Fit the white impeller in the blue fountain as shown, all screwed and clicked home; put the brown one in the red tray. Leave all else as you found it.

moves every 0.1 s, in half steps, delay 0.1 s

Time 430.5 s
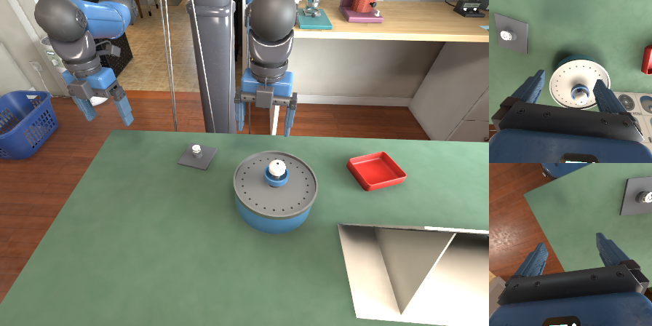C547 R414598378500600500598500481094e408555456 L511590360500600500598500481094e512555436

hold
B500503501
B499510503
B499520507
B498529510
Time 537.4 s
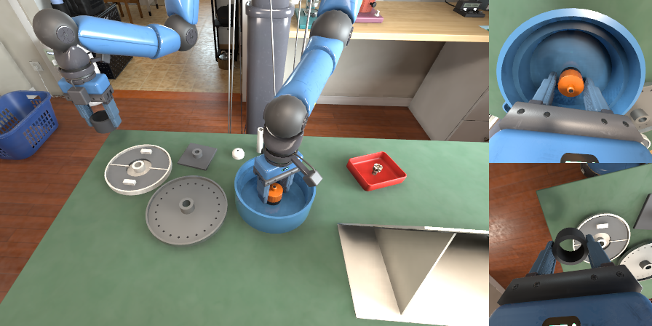C547 R407605383500600500600500495058e454568444 L519625340500600500418500442053e553556412

L500498500500390500500
L501498502500390500500
L500500500500390500500
L500500500500390500500
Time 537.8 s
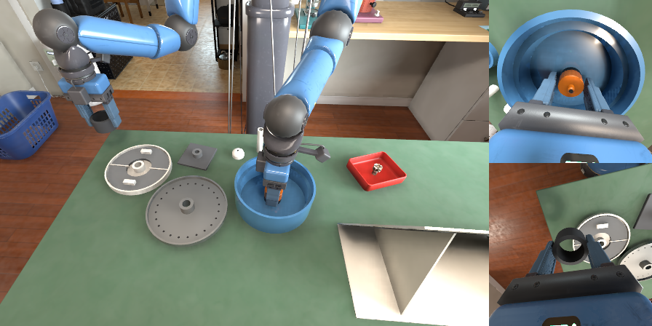C547 R407605383500600500600500495058e454568444 L519625340500600500488500401053e553556412

L500498500500390500500
L501500502500392500500
L500500500500392500500
L500500500501390502500
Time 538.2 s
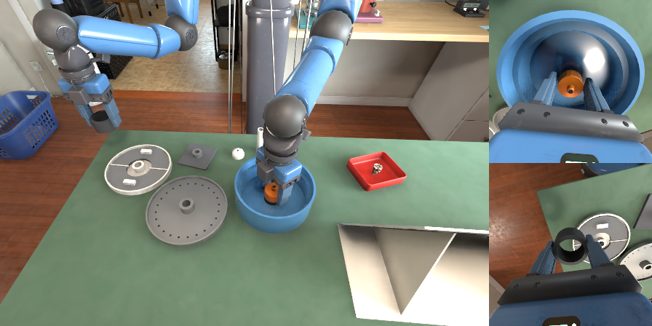C547 R407605383500600500600500495058e454568444 L519625341500600500565500424053e553556412

L500498500501390502500
L500500500500398500500
L500500500500436500500
hold
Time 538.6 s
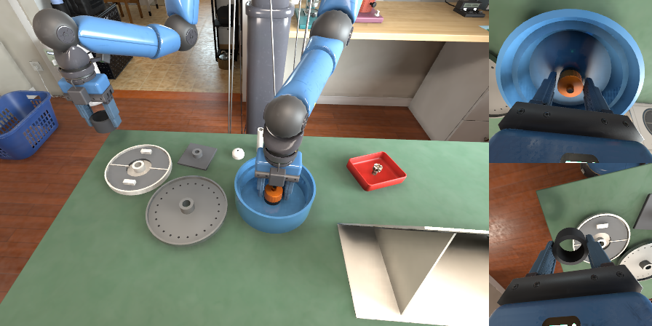C547 R407605383500600500600500495058e454568444 L519625340500600500600500491053e553556412

hold
L500498500500500500460
L500498500500500500460
L500500500500500500460
hold
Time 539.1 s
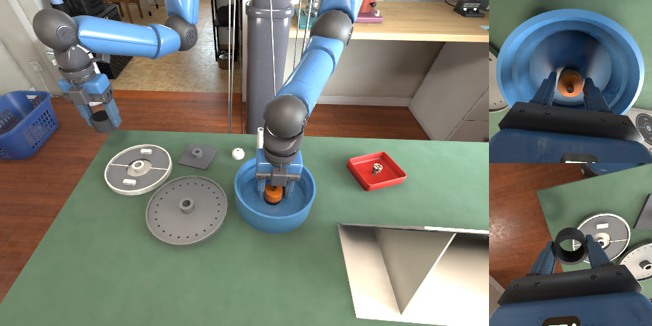C547 R407605383500600500600500495058e454568444 L519625340500600500600500495044e553556412

L501500502500500500460
L501500502500500500490
L501500502500508500490
L501500502500546500490
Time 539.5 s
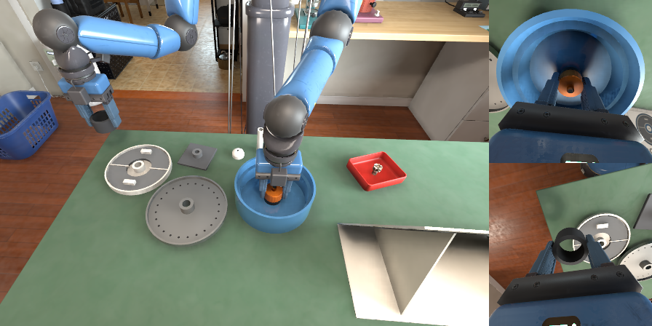C547 R407605383500600500600500495058e454568444 L519625340500600500600500493043e553556412

L501500502500588500500
L501500502500606500500
L501500502500610500500
L501500502500610500500
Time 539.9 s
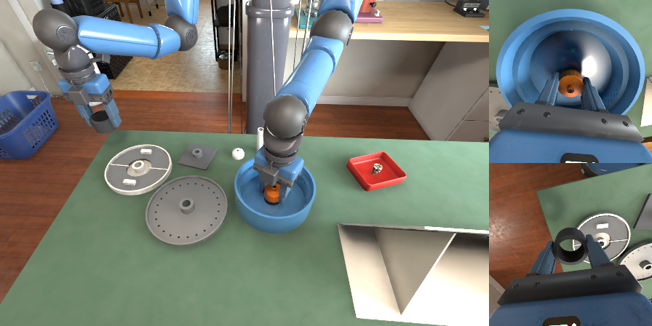C547 R407605383500600500600500495058e454568444 L519625340500600500576500435043e553556412

L501500502500610500500
L501500502500610500500
L501500502500610500500
L501500502500610500500
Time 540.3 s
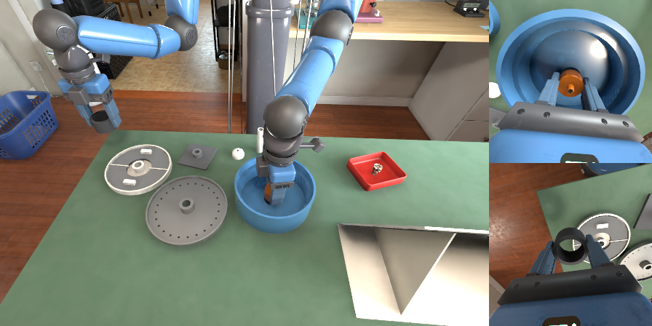C547 R407605383500600500600500495058e454568444 L519625340500600500503500400043e553556411

L501500502500610500500
L501500502498610501500
L501500502498608501500
L501500502500596500500
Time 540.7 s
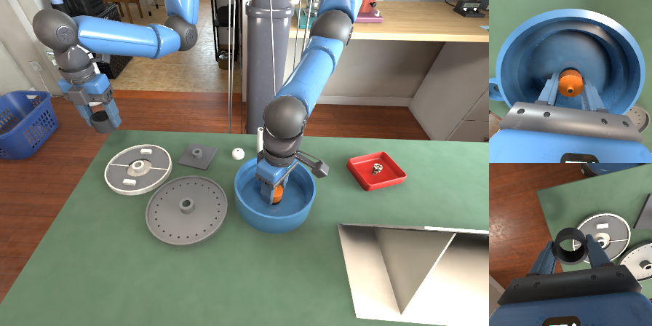C547 R407605383500600500600500495058e454568444 L519625340500600500428500431043e553556411

L501500502500582500500
L501500502498568501500
L501500502500556500500
L501500502500544500500
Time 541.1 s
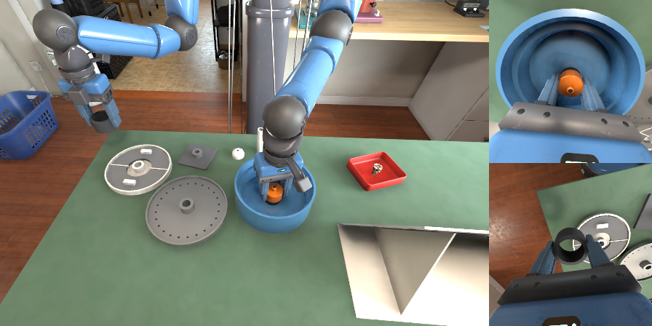C547 R407605383500600500600500495058e454568444 L519625340500600500402500482043e553556411

L501500502500534500500
L501500502500526500500
L501500502501520502500
hold
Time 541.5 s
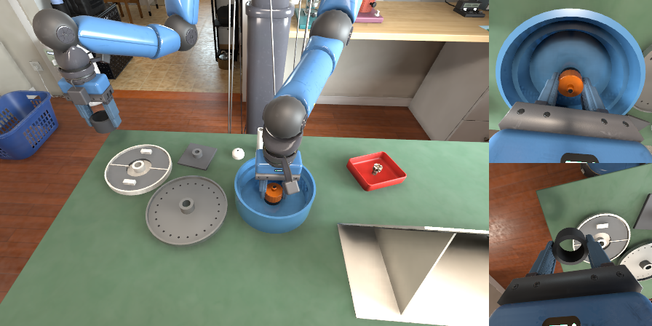C547 R407605383500600500600500495058e454568444 L519625340500600500400500506043e553556411

L500500500500508500500
L500500500
hold
R504500498 L500500500500506500517
R526500489
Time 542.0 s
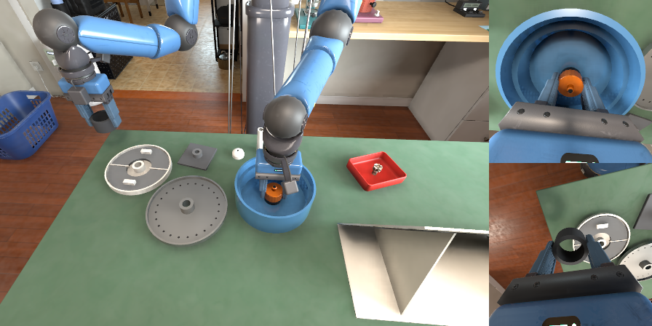C547 R407605383500600500600500495058e454568444 L519625340500600500400500507043e553556411

R553500481 L500496500
R579502470 L500476500
R595502464 L500452500
R603502462 L503438501
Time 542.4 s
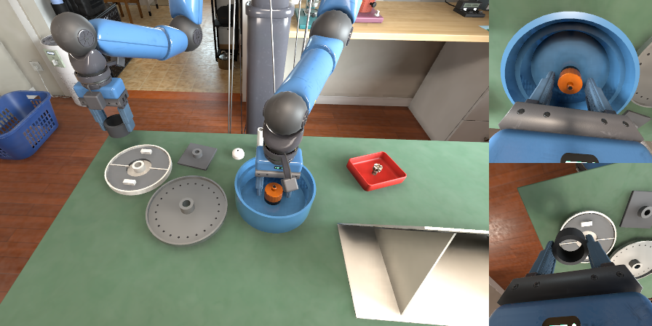C547 R420605378500600501600500495058e457568444 L519622340500600500400500508060e553556412

R605502462 L504436500500494500500
R603502461 L522454500500456500500
R603502461 L544474502500416500500
R605502460 L566486503500400500500
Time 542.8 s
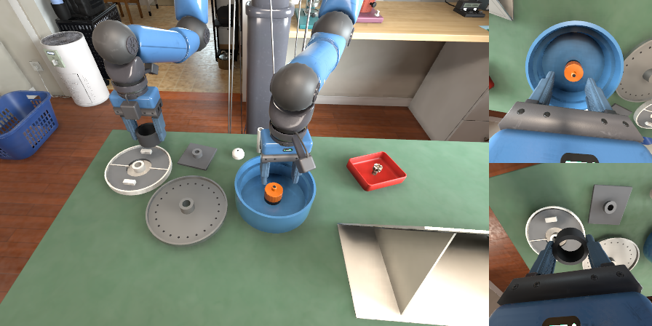C547 R442606369500600501600500495058e462569444 L522610341500600500401500486060e555557413

R605502460 L579490503500396500500
R605502460 L586492504503396501500
R605502460 L588492503502396499500
R604502458 L586494504500396500500
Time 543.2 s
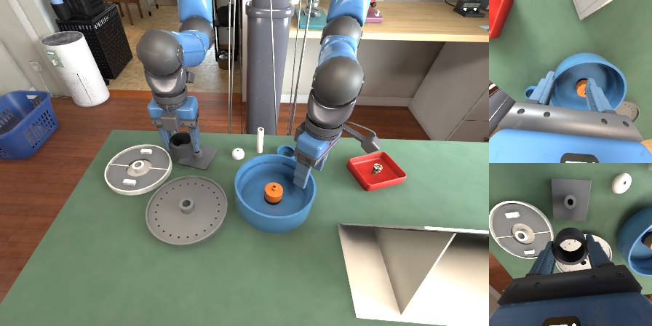C547 R465606361500600501600500495058e466568439 L539608341499600500440500420060e562560416

R604504458 L586492504500396500500
R603502461 L587492506502396499500
R605502460 L588492503502396499500
R605502460 L586494504502396499500
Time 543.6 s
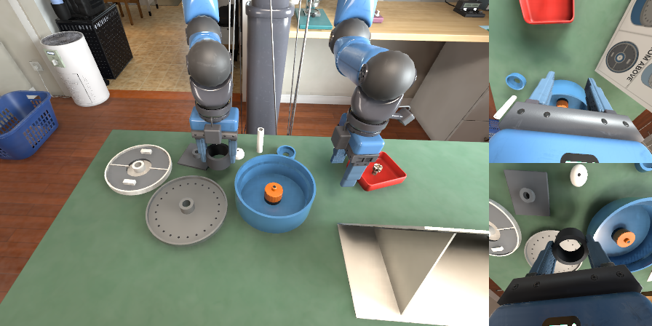C547 R488607352500600501600500495058e473565430 L558606342499600500516500401060e569563420

R604502458 L583494503499396498500
R600502459 L579494503499396498500
R593504464 L572494503502396499500
R569510474 L555494503502396499500
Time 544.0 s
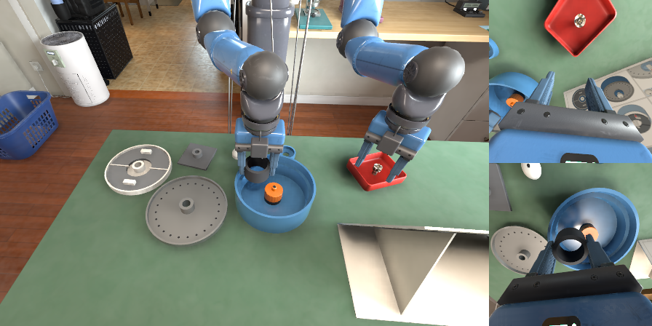C547 R510608343500600501600500495058e482559419 L576605343500600500582500442060e575564421

R543516483 L538496502500404500500
R519512492 L520496501500440500500
hold
R498500501
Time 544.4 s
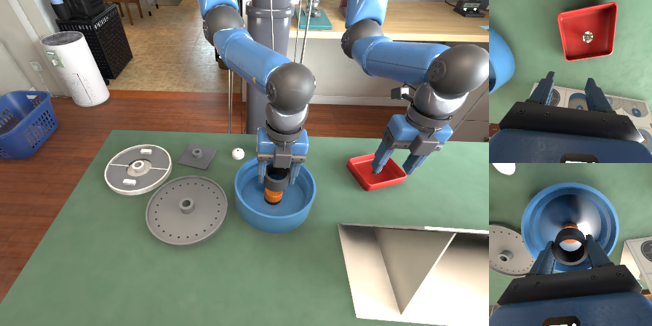C547 R519610340500600500600500495058e487554414 L584605343499600500600501495060e578563421

L498500501
hold
hold
R500514500
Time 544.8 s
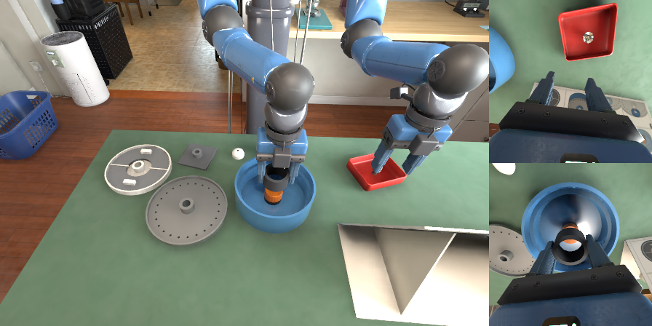C547 R519611340500600500600500495058e487554414 L584605343499600500600501494060e578563421

R498526501
R498530501498500501500
R498528501
R500520500
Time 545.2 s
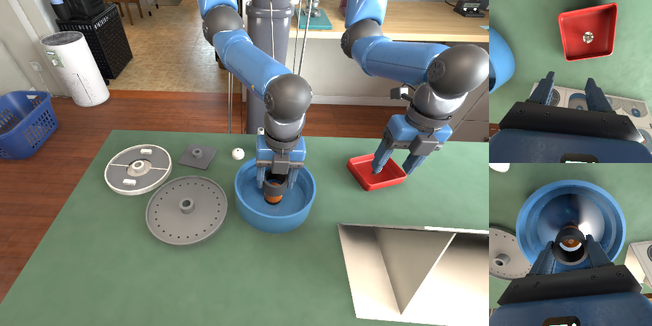C547 R518617340500600500600500495058e487555414 L584605343500600500600501494060e578563421

R500510500
R500506500
R500506500
R500504500
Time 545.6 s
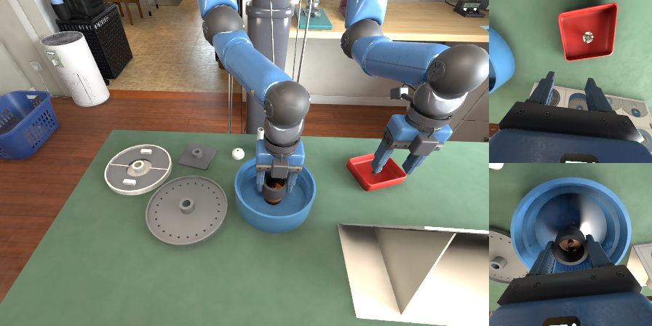C547 R518619340500600500600500495058e487555414 L584605343499600500600501494060e578563421

hold
hold
R498518501
R498534501
R500536500
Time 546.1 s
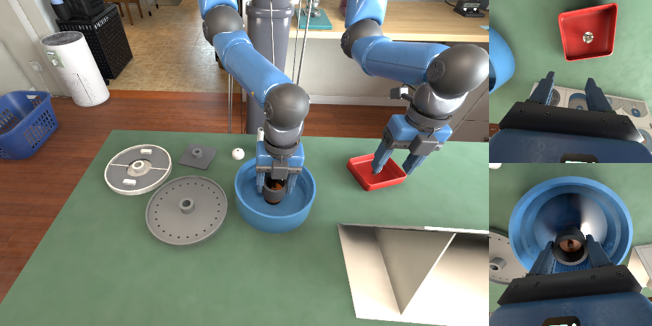C547 R518622340500600500600500495058e487554414 L584605343499600500600501494060e578563421

R500530500
R500518500
hold
R500500500
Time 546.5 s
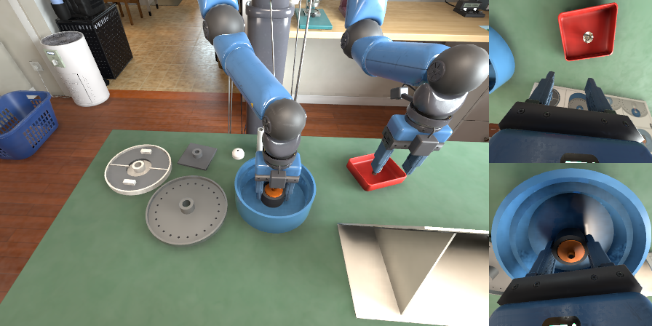C547 R518627340500600500600500495058e488554413 L584605343499600500600501494060e578563421

hold
R500500500500500500516
hold
hold
hold
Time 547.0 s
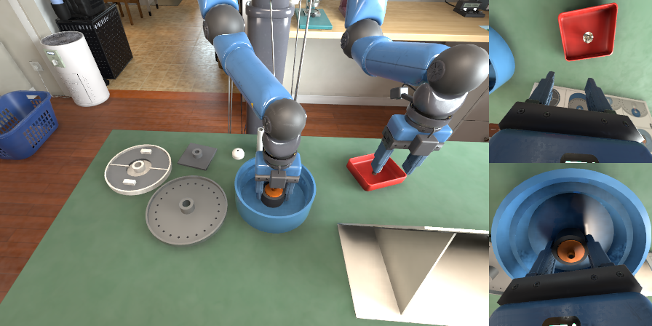C547 R518627340500600500600500495058e488554413 L584605343499600500600501494060e578563421

hold
hold
R500496500
R500474500
R500450500
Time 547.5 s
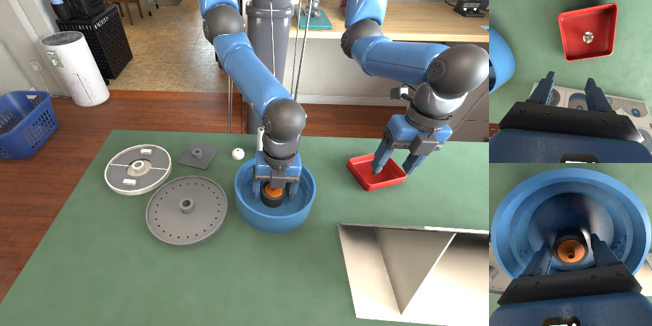C547 R518626340500600500600500495074e488554413 L584605343499600500600501494060e578563421

R501434502
R499430507501500502462
R495446526
R492466551
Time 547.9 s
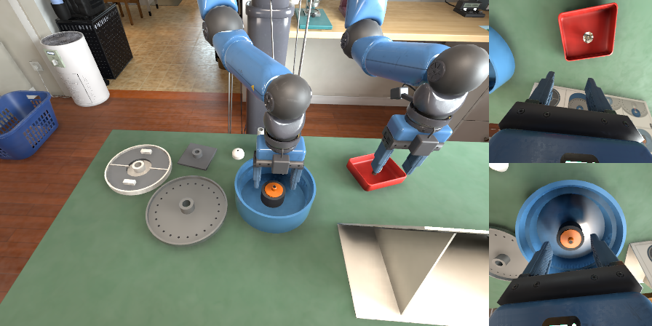C547 R518614341500600499600500495074e487555415 L584605343499600500600501494060e578563421

R488480578502500499500
R487484596
R486488605
R484490606
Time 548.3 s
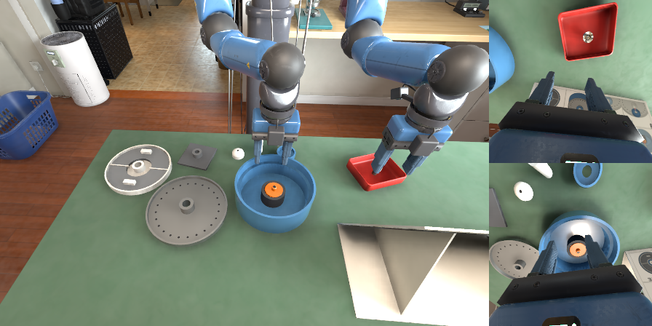C547 R516608356500600499600500495047e483563428 L584605343499600500600501494060e578563421

R485492601
R486494594
R491496575
R493496552
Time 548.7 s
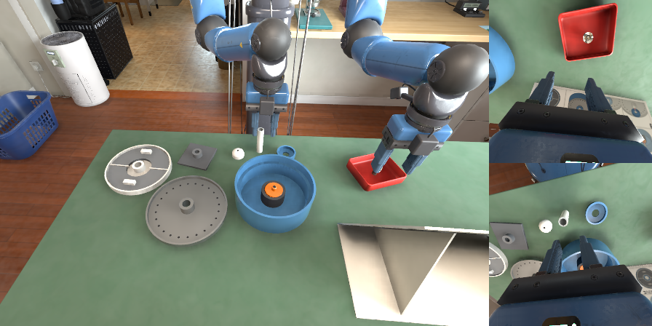C547 R513605378500600499600500495036e476569445 L584605343499600500600501494060e578563421

R496498527
hold
hold
hold
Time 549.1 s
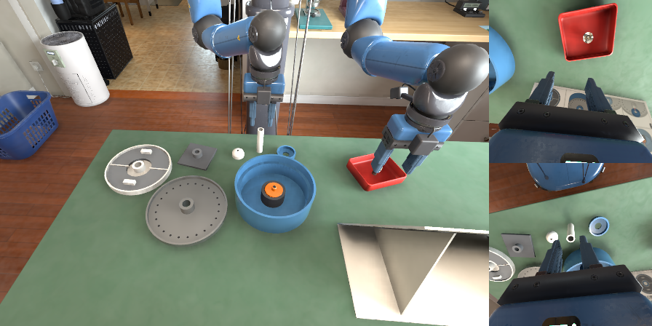C547 R512605385500600500600500495036e474570451 L584605343499600500600501494060e578563421

hold
hold
R501516502
R503534503
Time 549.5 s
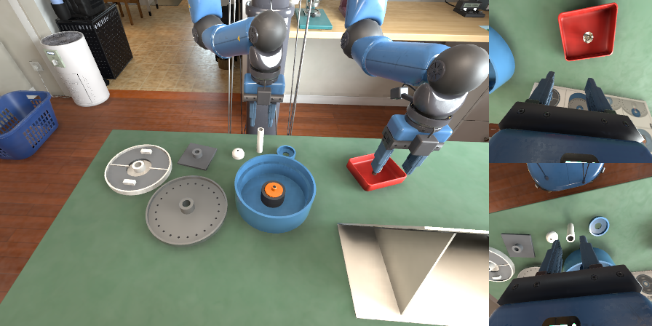C547 R512606385500600500600500495036e473570451 L584605343499600500600501494060e578563421

R501548502
R500552500
R500544500
R500532500
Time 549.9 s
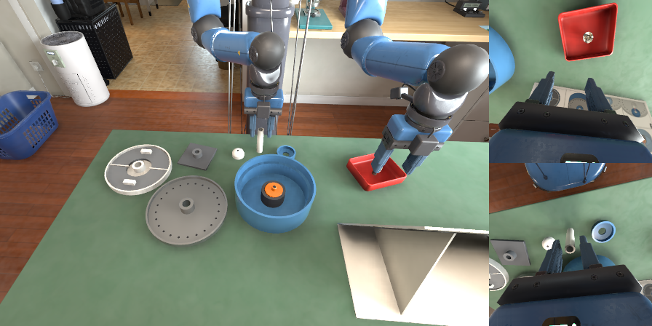C547 R512616385500600500600501495036e473570452 L584605343499600500600501494060e578563421

R501516502
hold
hold
R500500500500500500464
hold
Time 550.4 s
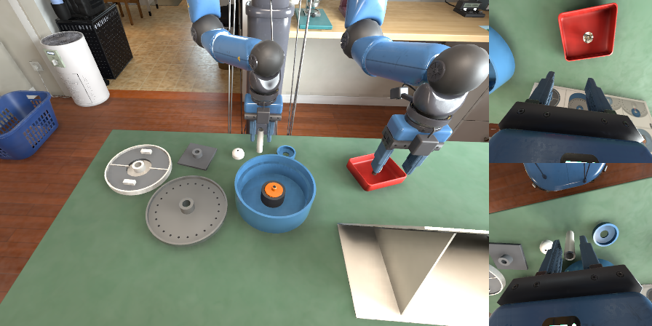C547 R512619385500600500600500495036e472570453 L584605343499600500600501494060e578563421

hold
hold
hold
hold
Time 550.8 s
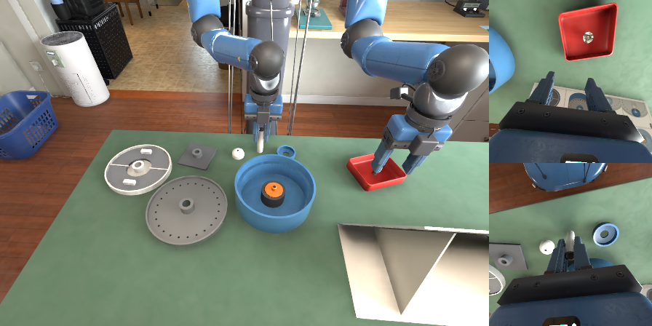C547 R512619385500600500600500495017e472570453 L584605343499600500600501494060e578563421

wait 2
R506478493
R515454483
R528436467
R537430457
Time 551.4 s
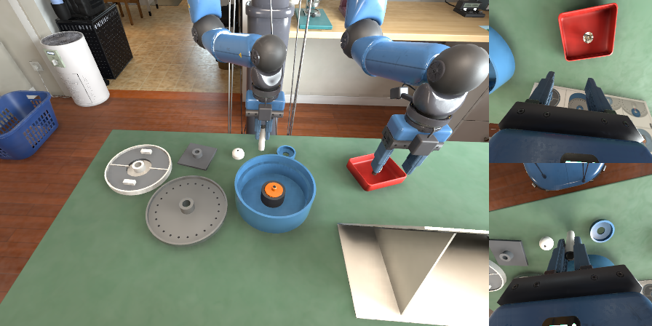C547 R515613382500600500600500495017e475569448 L583605343500600500600500494060e578563421

R534438456500500500500
R528452456
R522464448
R520472438
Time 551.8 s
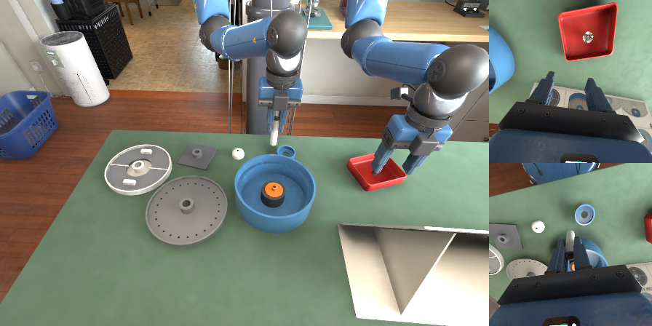C547 R522600372500600500600500495017e483565436 L584605343499600500600501494060e578563421

R515480436
R507488437
R495494424
R484498414
